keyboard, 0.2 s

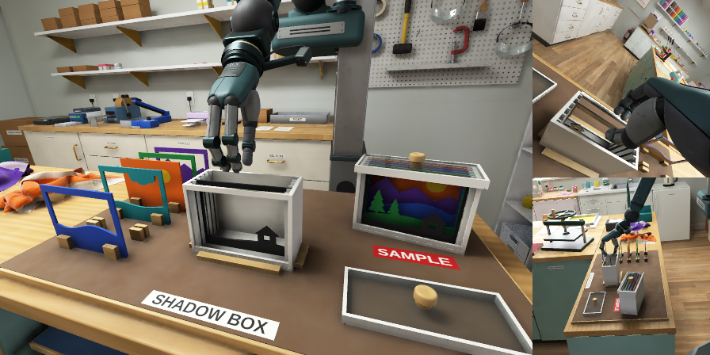R -41 99 349, 2 99 -12, -38 -10 -92, 28, tips 15 24 124, 21 66 125, 4 66 125. Base. Camera 263, -1 34 94, 100 3 0

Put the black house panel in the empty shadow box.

> d5 w39 i1 q1 j2 x1
